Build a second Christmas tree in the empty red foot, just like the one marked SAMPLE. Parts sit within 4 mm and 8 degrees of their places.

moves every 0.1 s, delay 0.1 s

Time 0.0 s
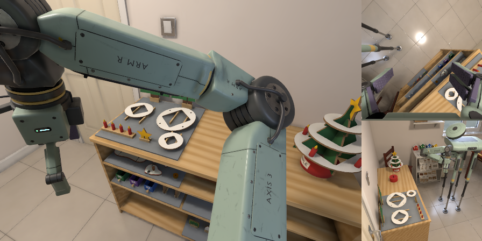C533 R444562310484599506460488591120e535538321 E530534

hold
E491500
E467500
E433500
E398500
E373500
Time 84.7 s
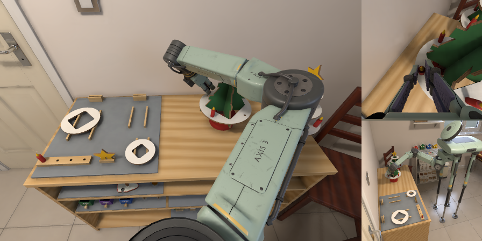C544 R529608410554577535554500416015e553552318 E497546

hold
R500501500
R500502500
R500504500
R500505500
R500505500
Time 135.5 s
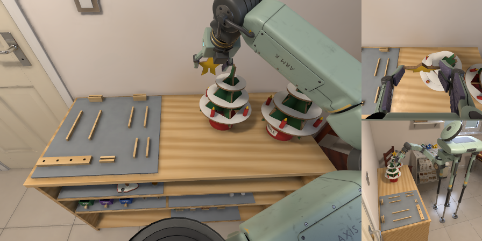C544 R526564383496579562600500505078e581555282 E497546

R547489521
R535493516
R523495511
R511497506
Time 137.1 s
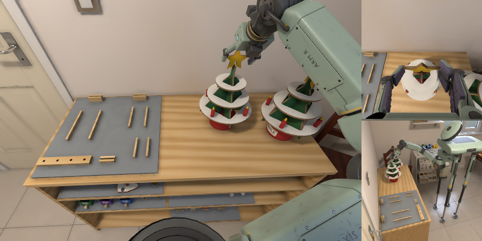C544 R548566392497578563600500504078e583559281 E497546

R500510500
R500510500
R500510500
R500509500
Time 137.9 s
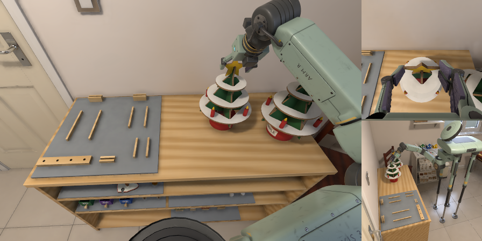C544 R547573393498578563600500504078e584563280 E497546

hold
R500501500500500500516
hold
hold
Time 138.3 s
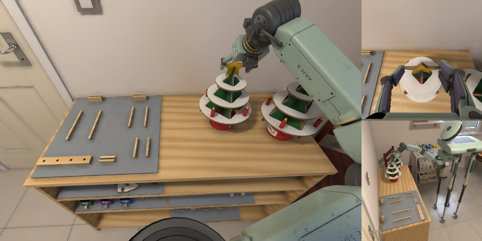C544 R548573392498578563600500504082e584563279 E497546

hold
hold
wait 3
R500497498500500500526
R500493495
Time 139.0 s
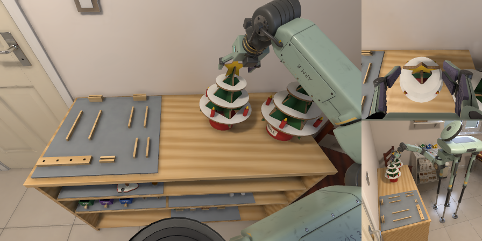C544 R548573392498578563600500504094e584563279 E497546

R500487489
R500482484
R501478479
R501478475
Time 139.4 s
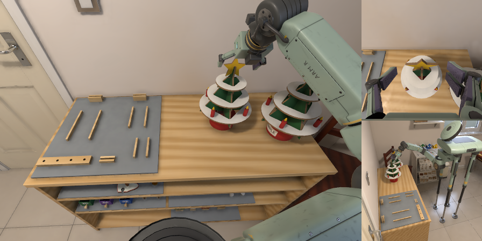C544 R548568388498577563600500504112e584561277 E497546

R501480467e505497480
R501484461
R502487458
R502489458
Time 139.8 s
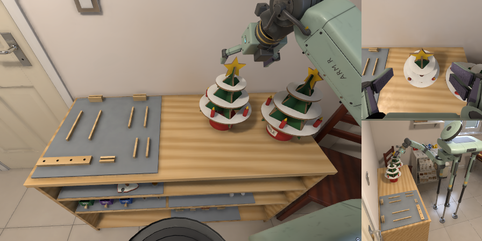C544 R548560376498577564600500504120e586560269 E497546

R501493469
R501496481
R500498491
hold
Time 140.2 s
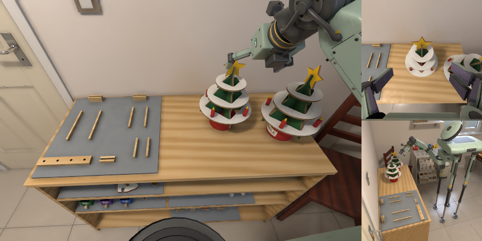C544 R549557362498577564600500504120e588560259 E497546

hold
hold
hold
hold
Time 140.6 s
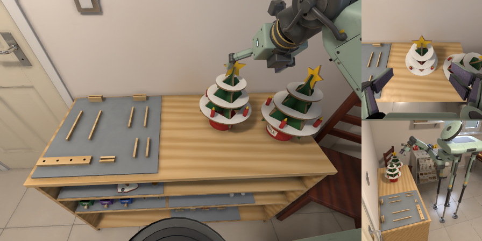C544 R549556361498577563600500504120e588560258 E497546

hold
hold
hold
hold
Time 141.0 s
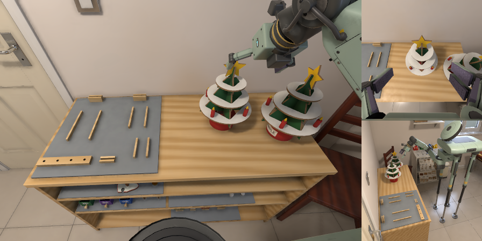C544 R549556362498578563600500504120e588560258 E497546

hold
hold
hold
hold
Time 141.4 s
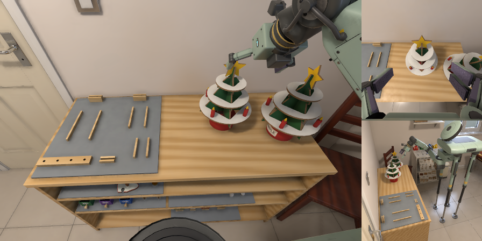C544 R549556362498578563600500504120e588560258 E497546

done
